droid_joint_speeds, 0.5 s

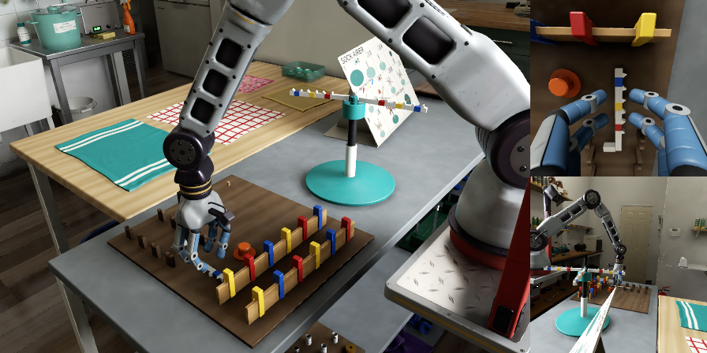R joints -32 44 107 1 30 -61, 680 289 906, -1 0 -100, -5 100 0, 28, tips 18 -22 146, 18 22 147, -18 22 146, -18 -22 147. Torso joints 511. Base. Camera 78 735 1499, 60 -63 -49, -74 -67 -4

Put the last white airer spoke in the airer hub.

[0.04, 0.06, -0.15, 0.00, 0.10, -0.08, 0.78, 0.000, 0.000, 0.000, 0.000, 0.000, 0.000, 0.000, 0.000, 0.000, 0.000, 0.000, 0.000, 0.000, 0.000, 0.000, 0.000]
